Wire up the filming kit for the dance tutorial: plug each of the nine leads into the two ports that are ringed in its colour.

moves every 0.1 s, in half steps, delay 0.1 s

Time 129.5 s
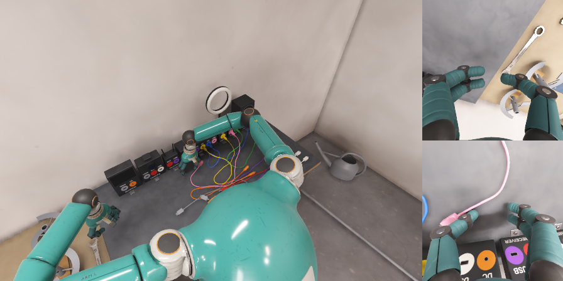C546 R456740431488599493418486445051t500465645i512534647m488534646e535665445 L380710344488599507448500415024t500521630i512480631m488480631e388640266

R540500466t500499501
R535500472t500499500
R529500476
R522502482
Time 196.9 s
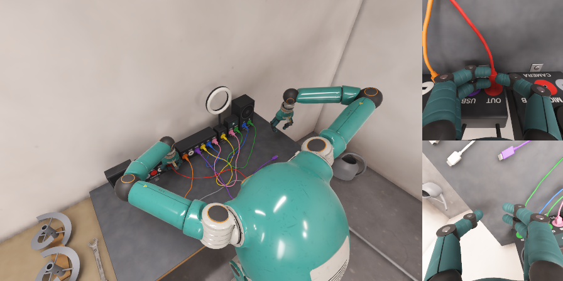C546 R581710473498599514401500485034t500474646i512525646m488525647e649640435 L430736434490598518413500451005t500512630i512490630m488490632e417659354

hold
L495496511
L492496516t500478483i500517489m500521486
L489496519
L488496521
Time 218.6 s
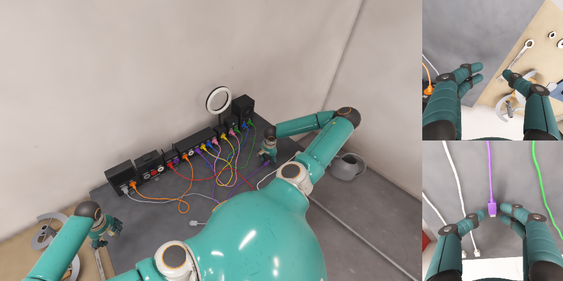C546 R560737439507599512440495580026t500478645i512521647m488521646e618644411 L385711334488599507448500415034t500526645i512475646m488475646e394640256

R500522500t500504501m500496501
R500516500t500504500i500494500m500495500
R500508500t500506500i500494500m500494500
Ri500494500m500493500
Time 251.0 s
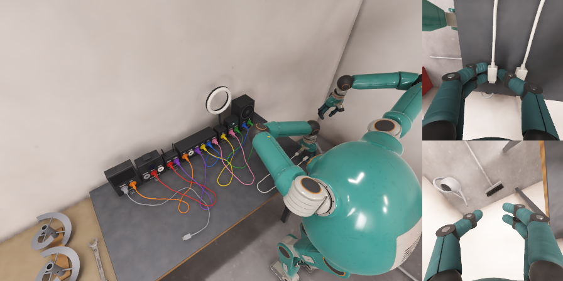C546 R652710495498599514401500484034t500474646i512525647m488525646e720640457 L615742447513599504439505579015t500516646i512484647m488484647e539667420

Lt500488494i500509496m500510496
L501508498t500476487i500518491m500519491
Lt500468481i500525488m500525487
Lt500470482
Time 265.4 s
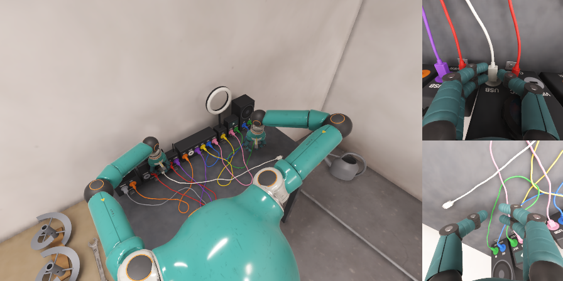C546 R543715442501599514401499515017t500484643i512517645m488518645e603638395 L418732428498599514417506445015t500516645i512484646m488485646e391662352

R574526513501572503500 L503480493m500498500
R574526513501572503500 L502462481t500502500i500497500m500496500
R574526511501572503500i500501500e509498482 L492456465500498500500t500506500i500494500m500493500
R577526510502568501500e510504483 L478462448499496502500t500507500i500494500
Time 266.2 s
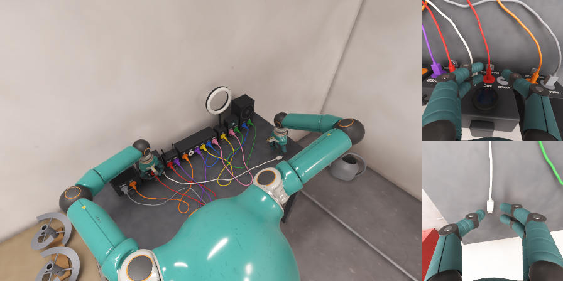C546 R575726447509599509459495591026t500478646i512521647m488520647e607636386 L411722411496599514419505441032t500525645i512476646m488476646e378653338

R516508503501502498500 L438488393497484501500e446480399
R506502501500502500500 L439486396497482501500e456480397
L438486398497482501500e465478395
L439488396497482501500
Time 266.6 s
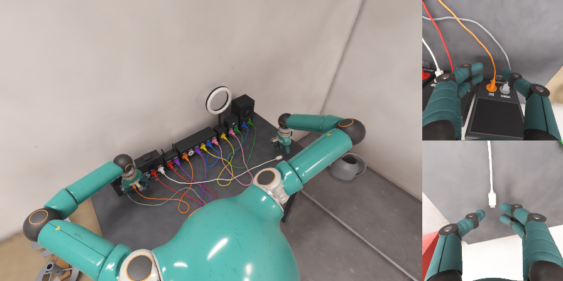C546 R579728448509599509464495593026t500478646i512521647m488520647e607636385 L397718388494599513427504432033t500525645i512475646m488475646e366648316

L439486396496482503500
L437484395496482503500
L439486396497484501500
L440486397497484501500
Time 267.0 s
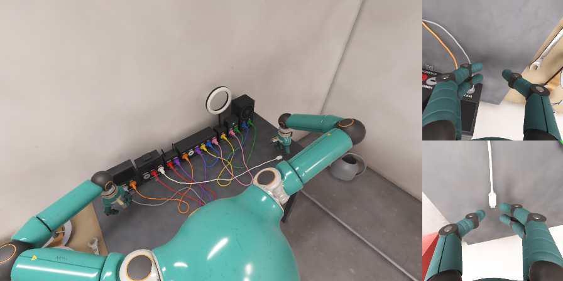C546 R579728448509599509464495593026t500478646i512521647m488520647e607636385 L384715365491599510437502423033t500525645i512475646m488475646e362644291

L441486399497486501500
L441486401497488501500
L448488413497490501500
L457490427
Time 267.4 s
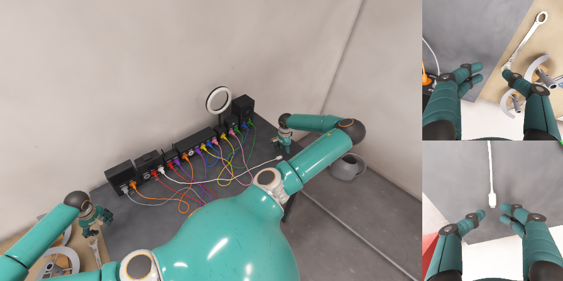C546 R579728448509599509464495593026t500478646i512521647m488520647e607636385 L370712343489599508445501416033t500525645i512475646m488475646e366642265

L468492450500496500500
L478496467
L490498484
hold
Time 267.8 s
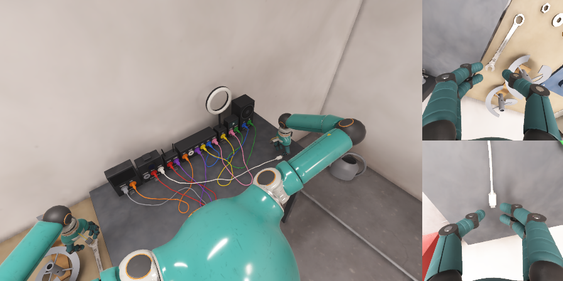C546 R579728448509599509464495593026t500478646i512521647m488520647e607636385 L363711330489599508448501414033t500526645i512475646m488475646e371640252

hold
hold
R496520500
R491540500501500498500
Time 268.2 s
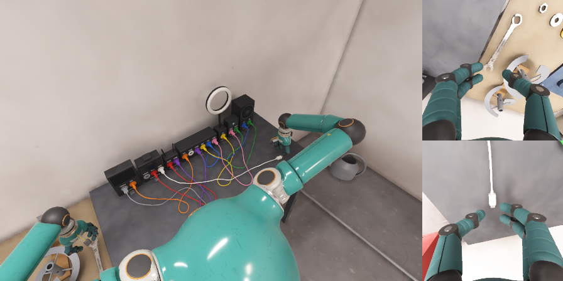C546 R579728448509599509464495593026t500478646i512521647m488520647e607636385 L363711330489599507448500414033t500526645i512475646m488475646e372640252

R493546501
R496544500
R498536499
R501528498t500504500i500495500m500495500
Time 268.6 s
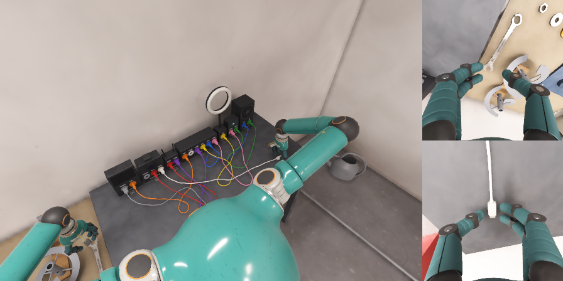C546 R578738448510599509464495593026t500478646i512521647m488520647e605637391 L363711330488599507448500414033t500526645i512475646m488475646e372640252

R503520499t500505500m500494500
R500516500t500505500i500495500
R500510500t500505500i500494500m500494500
Rt500505500i500495500m500494500
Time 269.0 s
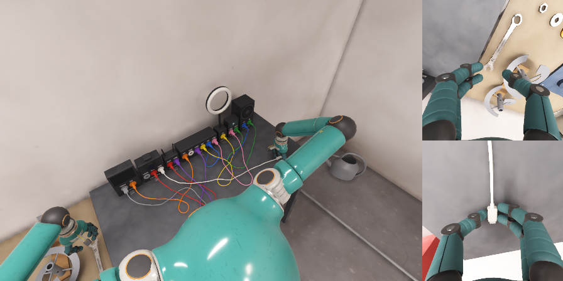C546 R578742448510599509464495593016t500482645i512516647m488515647e604638393 L363710330488599507448500414033t500526645i512475646m488475646e372640252

Rt500501500i500494500m500494500
R499508502t500507498i500495498m500495498
Rt500519491i500486493m500486493
Rt500531483i500478489m500478488
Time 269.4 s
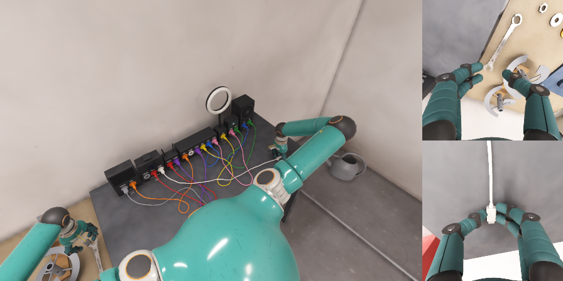C546 R578742448510599509464495593013t500482646i512513647m488512647e604638393 L363711330489599507448500414033t500526645i512475646m488475646e372640252

Rt500533481i500477488m500476487
hold
Ri500477489
hold
R499502502
R496484503
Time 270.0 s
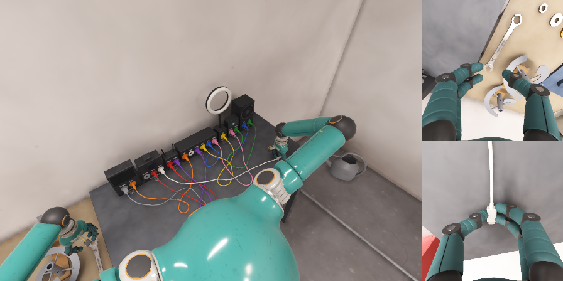C546 R578742448510599509464495593010t500485644i512512646m488511646e604639393 L363711329489599507448500414033t500526645i512475646m488475646e372640252

R490462502500498500500
R477442498500490500500t500526487i500480491m500480491
R458436496500482500500t500522489i500483492m500483492
R432438494500470500500
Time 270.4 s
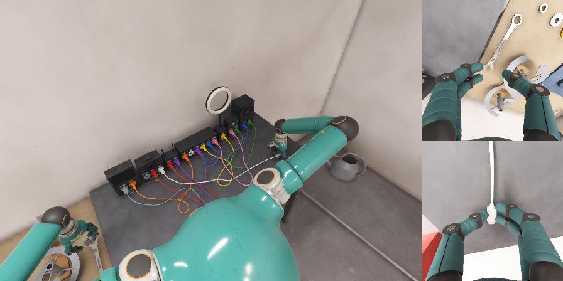C546 R575735448510599510461495592010t500485644i512513646m488511646e605637390 L363710330488599507448500414033t500526645i512475646m488475646e372640252

R410446493500460500500i500483493
R398468492500454500500
R390488490498448499500
R387498491500442500500
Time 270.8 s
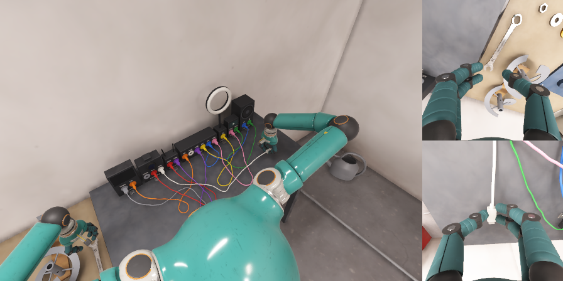C546 R558724446507599513437494578011t500485644i512513646m488512646e604637392 L363710330488599507448500414033t500526645i512475646m488475646e372640252

R387500491499440502500i500483492
R388500489499438502500
R385500490500436500500
R389502492500438500500e441522563
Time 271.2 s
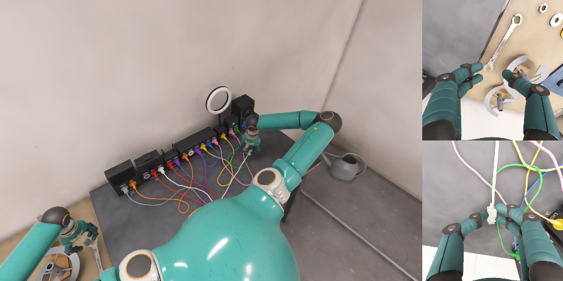C546 R533723444501599514409495542011t500485644i512513646m488512646e596642405 L363711330488599507448500414033t500526645i512475646m488475646e372640252

R389502492499438502500
R387500491499436502500
R388500489499440502500
R390502490502444501500
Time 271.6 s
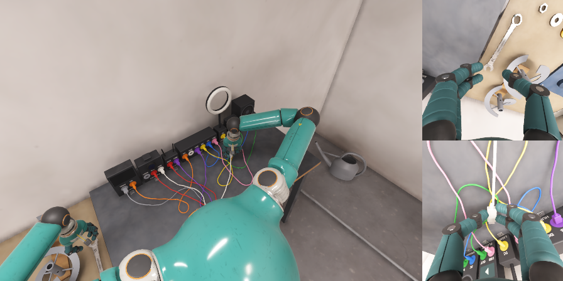C546 R508723442494599512400495495011t500485644i512513646m488512646e582647419 L363710330488599507448500414033t500526645i512475646m488475646e372640252

R388502489502446501500
R387504491500450500500e406516540
R392510493499456502500
R404518497499466502500
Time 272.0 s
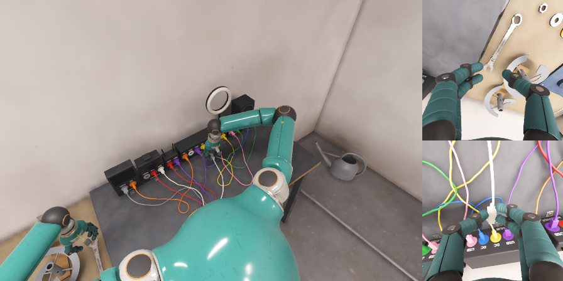C546 R484724439490599509411495456011t500485644i512513646m488512646e563652429 L363710330488599507448500414033t500526645i512475646m488475646e372640252

R425524504500476500500t500523489i500482492m500481491
R450520512502488501500t500522490m500483492
R474514517
R490508513
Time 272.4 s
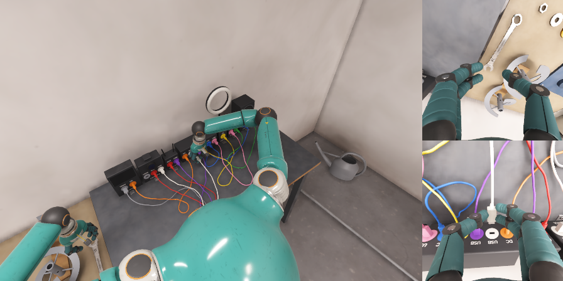C546 R467728440488599506421494439011t500485645i512513646m488512646e547656433 L363711330489599507448500414033t500526645i512475646m488475646e372640252

R495504506
hold
hold
hold
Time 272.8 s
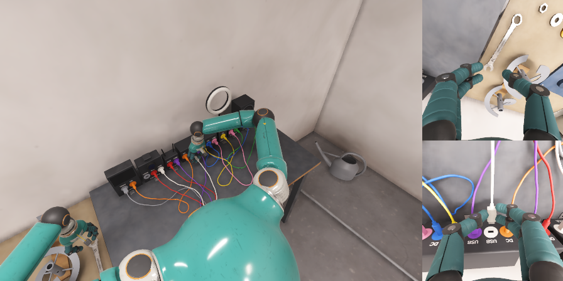C546 R465729442487599507421494439011t500484645i512513646m488512646e545657433 L363711330489599507448500414033t500526645i512475646m488475646e372640252

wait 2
R495500511499498502500
R487502523498498504500
R485504526496498503500
R487506523
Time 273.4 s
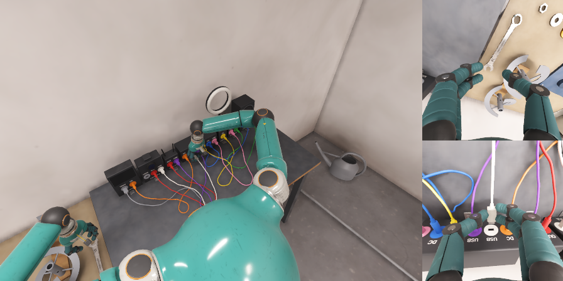C546 R464729444486599506421492439011t500484645i512513646m488512646e545658433 L363711330488599507448500414033t500526645i512475646m488475646e372640252

R490510517
R492514512
R493510510502500501500
R493504510
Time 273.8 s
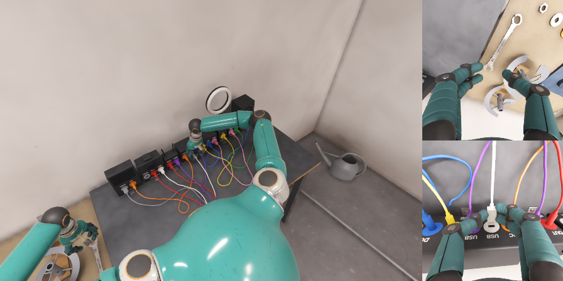C546 R461731448486599505422491439011t500484645i512513646m488512646e542660433 L363711330488599507448500414033t500526645i512475646m488475646e372640252

R493502510
R495502511
R496500509
R493500510
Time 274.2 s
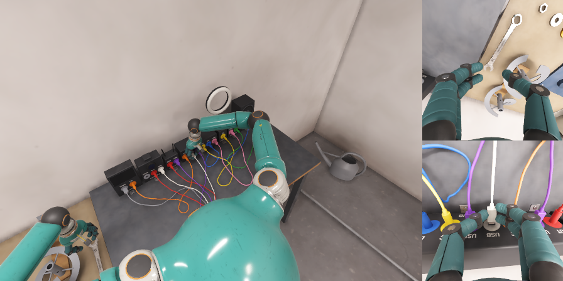C546 R460732450485599505422491438011t500484645i512513646m488512646e541661433 L363711330488599507448500414033t500526645i512475646m488475646e372640252

R492500512t500525487i500480491m500480490
R491500514t500528485i500478489m500478488
R491500514t500531483i500476488m500475487
Rt500530483e496492500
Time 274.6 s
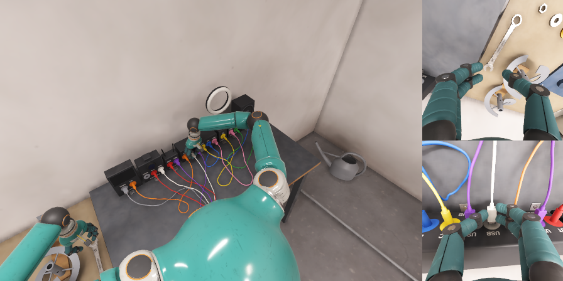C546 R459732451486599504422491438011t500485645i512513646m488512646e539661433 L363710329488599507448500414033t500526645i512475646m488475646e372640252

hold
hold
R490498515t500532481i500474486m500474486
R488498521t500533479i500472485m500473485
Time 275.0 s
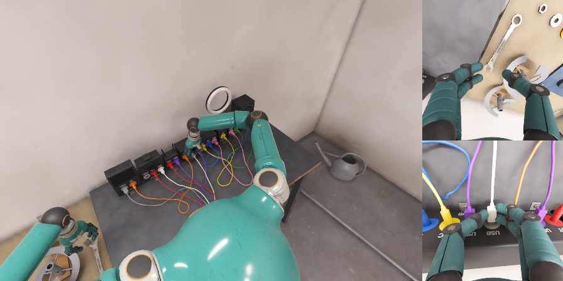C546 R459732451486599504422491438010t500485645i512513646m488512646e539660433 L363710329488599507448500414033t500526645i512475646m488475646e372640252

Rt500534478
Rm500472485
R492500512
R496500509
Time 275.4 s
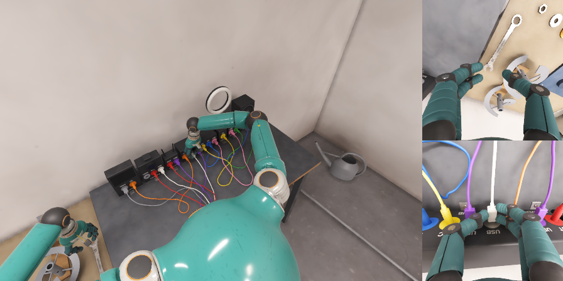C546 R459732451486599504422492438010t500485644i512513646m488512646e538661433 L363710329488599507448500414033t500526645i512475646m488475646e372640252

R496500509
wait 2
R493498510
R491496514
hold
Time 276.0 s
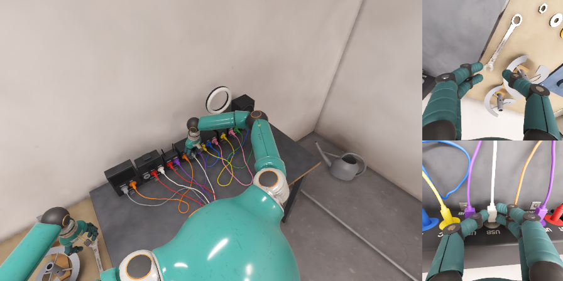C546 R459732451486599504422491438010t500485644i512513646m488512646e539661433 L363710329488599507448500414033t500526645i512475646m488475646e372640252

hold
R491502514
R491506514
hold
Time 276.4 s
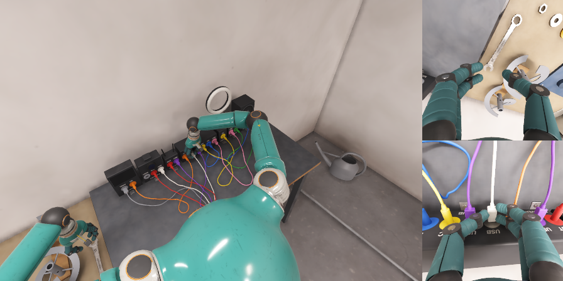C546 R459732451486599504422492438010t500486644i512513646m488512646e538661433 L363710329488599507448500414033t500526645i512475646m488475646e372640252

hold
R490502517
R488498521
hold
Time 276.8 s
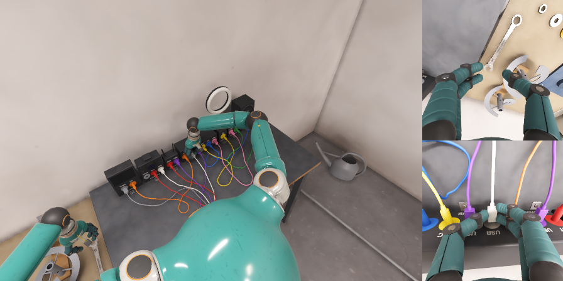C546 R459732451486599504422492438010t500486644i512513646m488512646e538661433 L363710329488599507448500414033t500526645i512475646m488475646e372640252

R490500517
R496500509
R498500504
R498500504
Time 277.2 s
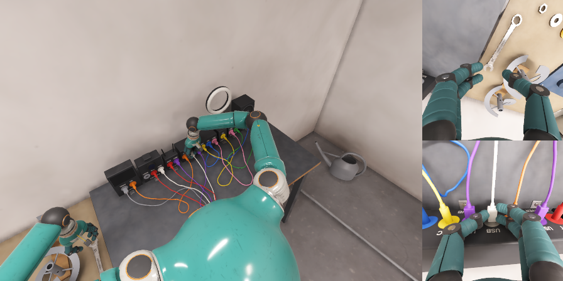C546 R458732452486599504422491438010t500486644i512514646m488512646e538661434 L363710329488599507448500414033t500526645i512475646m488475646e372640252

hold
hold
R499500502t500526486i500478490m500478490
R500500500t500509496i500492497m500492497
Rt500499500i500501500m500501500
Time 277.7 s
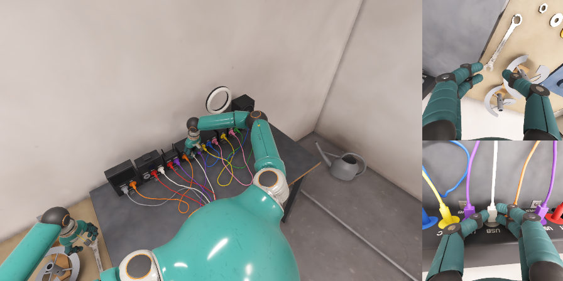C546 R458732452485599505422491438010t500486644i512514646m488512646e539661434 L363710330488599507448500414033t500526645i512475646m488475646e372640252

Rt500498500i500502500m500502500
Rt500497500i500503500m500503500
R503498499i500503500m500503500
R507482494t500498500
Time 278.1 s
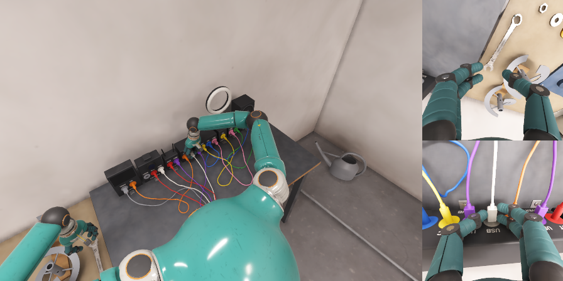C546 R458732452485599505422491438016t500483644i512516647m488515647e539661434 L363711330488599507448500414033t500526645i512475646m488475646e372640252

R509464486t500497500i500504500m500504500
R508458469500494500500t500496501i500505500m500506500
R505466447498488499500t500496501
R502480421498480499500t500497501
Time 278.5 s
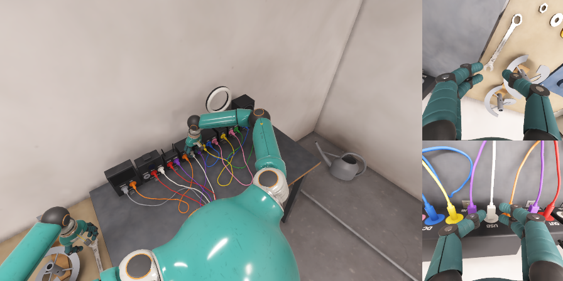C546 R460726449485599505423492437023t500480644i512520647m488519647e542658433 L363711330489599507448500414033t500526645i512475646m488475646e372640252

R498494402500472500500e501486498
R497500386500462500500
R496498383498456499500t500499500
R497500381499452497500
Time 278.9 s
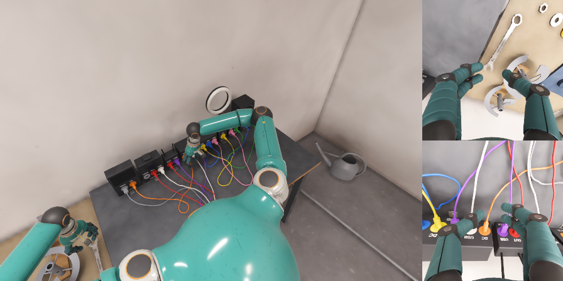C546 R460723428484599503437492423028t500477645i512523647m488522647e543655433 L363710330488599507448500414033t500526645i512475646m488475646e372640252

R497500381501450498500
R495500380500446500500e456498499
R495498380498444499500e446496497
R497498381499446497500
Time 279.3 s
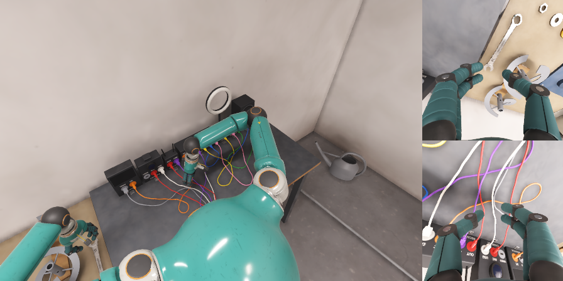C546 R460723402486599498471493405029t500476645i512523647m488522647e536655433 L363711330489599507448500414033t500526645i512475646m488475646e372640252

R497500381501446498500
R497500379500448500500
R497500381500452500500
R496504383500458500500e400504468
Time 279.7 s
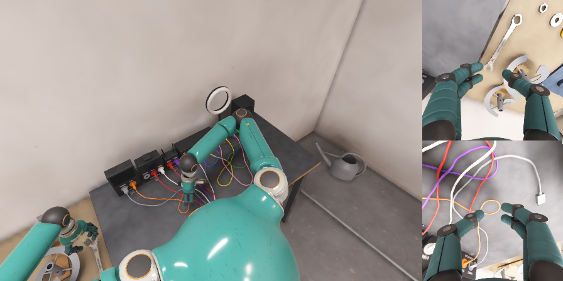C546 R459723376489599493511494401029t500476645i512523647m488522647e520656431 L363711330488599507448500414033t500526645i512475646m488475646e372640252

R496510387500464500500e401506462
R498516402500470500500e411512458
R499516427500480500500e435512465
R499510464 L500500500
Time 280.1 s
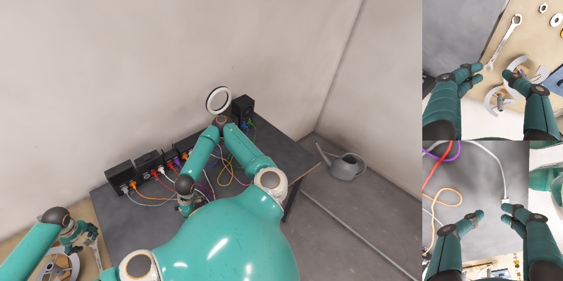C546 R459725352491599491538495408029t500476645i512523647m488522647e498657423 L363710330488599507448500414033t500526645i512475646m488475646e372640252

R500504491
hold
hold
hold
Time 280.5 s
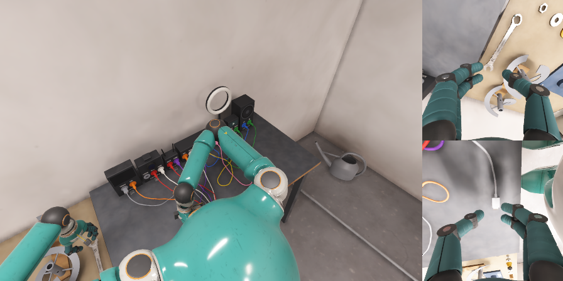C546 R459727347491599491542495409029t500476645i512523647m488522647e494658420 L363710330489599507448500414033t500526645i512475646m488475646e372640252

R500500504 B499501500
R501500512 B496503500
R501500516 B493505500
R502498519 B492507500
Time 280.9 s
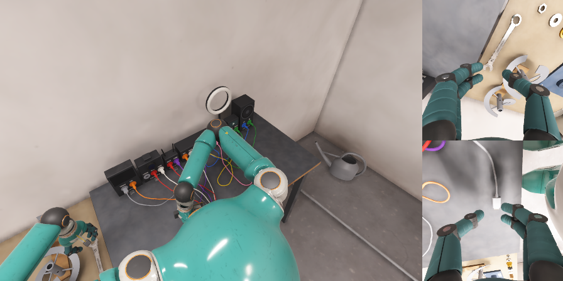C546 R459727348491599490542495409029t500476645i512523647m488522647e495658420 L362711329489599507448500414033t500526645i512475646m488475646e372640251

R502498523 B490508500
R502500528 B489508500
R503502526 B489508500
R504500524 B491508500
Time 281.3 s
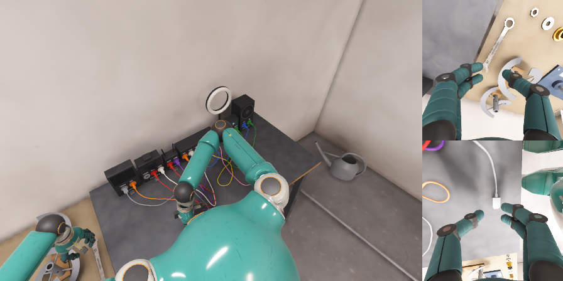C546 R459726347491599490542495409029t500476645i512523647m488522647e500658418 L362711323489599507448500414033t500526645i512475646m488475646e371640245

R501500521 B492507501
R499500515 B494505501
R499500511 B496503500
hold
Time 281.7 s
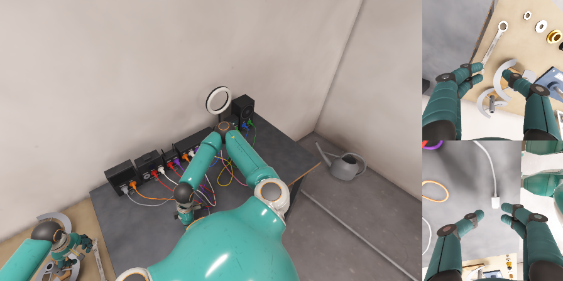C546 R458726347491599490542495409029t500476645i512523647m488522647e503658415 L361711318489599507448500414033t500526645i512475646m488475646e371640241

hold
hold
R500500500
hold
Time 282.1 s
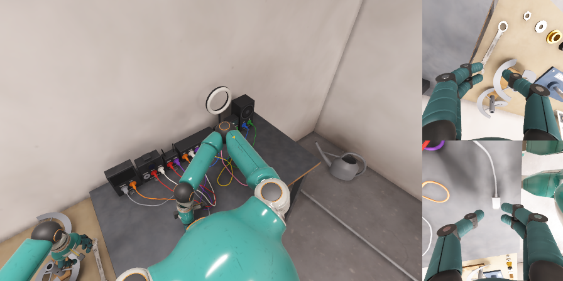C546 R458727347491599490542495409029t500476645i512523647m488522647e504658415 L362711318489599507448500414033t500526645i512475646m488475646e371640240

hold
hold
R500520491
R501540483500502500500
R501550483
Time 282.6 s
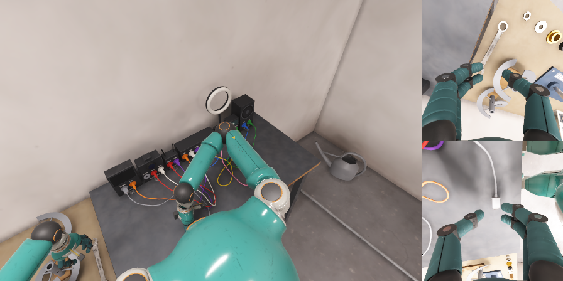C546 R458728347491599491542495409029t500476645i512523647m488522647e503659414 L362710318488599507448500414033t500526645i512475646m488475646e371640240

R501550489
R502542496
R501532498t500504500i500495500m500495500
R500524500m500494500
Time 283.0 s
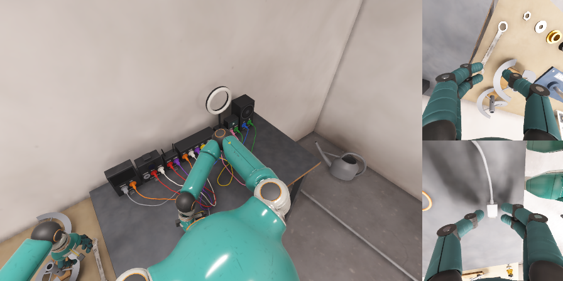C546 R459738344491599491541495409029t500476645i512523647m488522647e500667413 L362711318489599507448500414033t500526645i512475646m488475646e371640240

R500520500t500504500i500495500
R500512500t500504501i500494500m500494500
Rt500504501m500494500
Ri500494500m500494500
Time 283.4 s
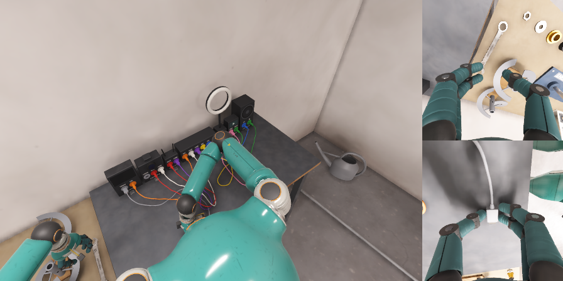C546 R459742344491599491541495409020t500480645i512518647m488517647e500669413 L362710318488599507448500414033t500526645i512475646m488475646e371640240

Rt500501499i500498499m500498499
Rt500513495i500490496m500489495
Rt500525487i500481491m500480490
Rt500533482i500475488m500474487
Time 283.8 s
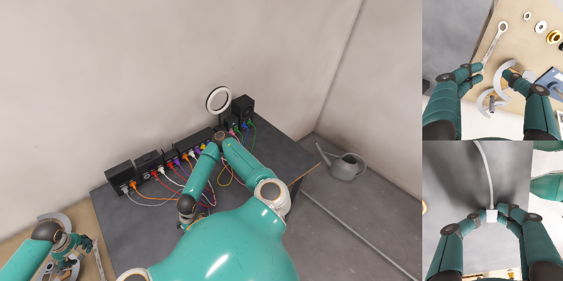C546 R458742344491599491541496409016t500481645i512515646m488514647e500669413 L362711318489599507448500414033t500526645i512475646m488475646e371640240

hold
hold
R500484500t500530483
R496460505498502499500
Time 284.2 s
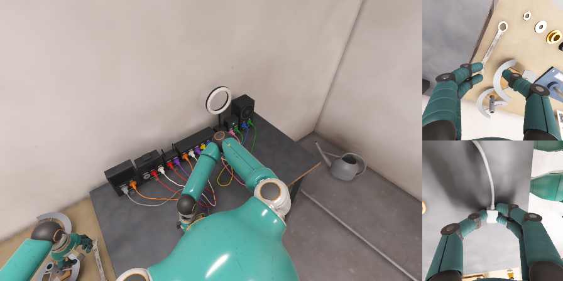C546 R459742344491599491541495409014t500483644i512514646m488514646e500669413 L362711318489599507448500414033t500526645i512475646m488475646e371640240

R485440517499512502500t500528485i500478490m500477488
R473436534500522500500t500522490i500483493m500481492
R455438554500536500500t500521490i500484493m500482492
R441446569500546500500
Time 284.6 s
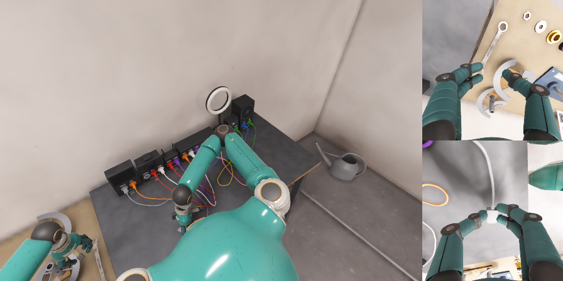C546 R454729349490599492530495405014t500483644i512514646m488514646e502662414 L362710318488599507448500414033t500526645i512475646m488475646e371640240

R434468579500554500500e514474504
R431488585500560500500e504488502
R427498589502564501500e495498497
R427502589502566501500e487502494
